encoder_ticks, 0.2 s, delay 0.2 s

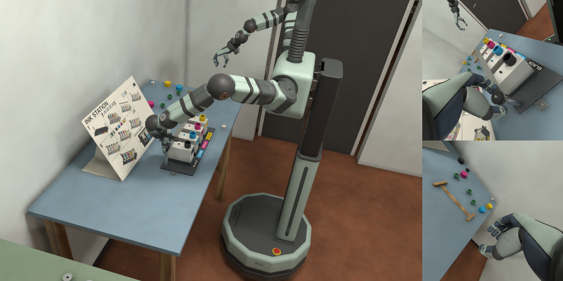R joints 170 62 4 125 40 8 -46, 450 -356 1012, 0 -1 -100, 100 0 0, 30, tips 12 18 104, 18 60 105, 3 61 105, -11 61 102. L joints 125 42 -1 77 -20 -58 -103, 491 361 936, 0 0 -100, -7 100 0, 38, tips 13 -14 104, 20 -65 106, 5 -65 105, -8 -34 55. Torso joints 758. Base. Camera 38 1474 1864, 18 -78 -59, -96 -28 7
3977,2749,2089,3469,2505,2139,1528,30,12,18,104,18,60,105,3,61,105,-11,61,102,3468,2522,2034,2921,1816,1388,871,38,13,-14,104,20,-65,106,5,-65,105,-8,-34,55,758,0,0,2048

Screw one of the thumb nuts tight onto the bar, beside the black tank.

3975,2747,2090,3467,2505,2138,1529,30,13,17,104,18,60,105,3,60,105,-11,61,102,3674,2606,1980,3223,2005,1881,1195,38,13,-14,104,21,-66,105,5,-65,105,-8,-34,55,757,0,0,2048
